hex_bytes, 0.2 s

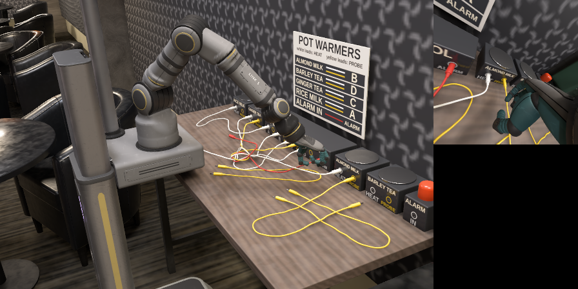R 243 616 1206, 1 100 8, 97 1 -24, 11, tips 15 22 91, 14 56 92, 5 36 62. Base. Camera 1513, -3 40 92, 100 7 0

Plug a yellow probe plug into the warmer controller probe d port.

787796806838803573DC4800800800800800800800800800800800800
